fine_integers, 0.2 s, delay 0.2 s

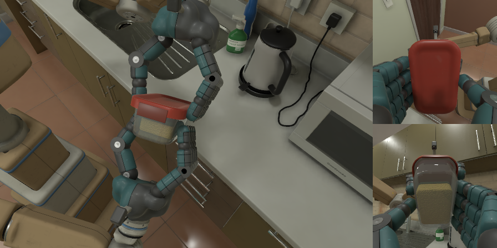R 545 123 326, -14 83 53, 99 17 0, 74, tips 0 -51 180, 43 49 183, 14 49 183, -14 49 183, -43 49 183. L 538 166 375, 14 -75 -64, -98 -18 -1, 92, tips 0 60 179, 43 -57 183, 14 -57 183, -14 -57 183, -43 -57 183. Camera 703 -85 757, -24 48 -84, 88 48 2
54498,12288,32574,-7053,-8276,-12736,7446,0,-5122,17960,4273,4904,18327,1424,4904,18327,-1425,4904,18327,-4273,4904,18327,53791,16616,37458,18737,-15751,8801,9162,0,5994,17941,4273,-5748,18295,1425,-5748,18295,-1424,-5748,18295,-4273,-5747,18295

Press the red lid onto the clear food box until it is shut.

54457,12336,32626,-7034,-8286,-12731,8466,0,-5686,17960,4273,5436,18327,1424,5436,18327,-1424,5332,18328,-4273,5335,18327,53778,16594,37473,18736,-15739,8813,7673,0,3607,17812,4273,-4723,18266,1424,-4723,18266,-1424,-4723,18266,-4273,-4722,18266
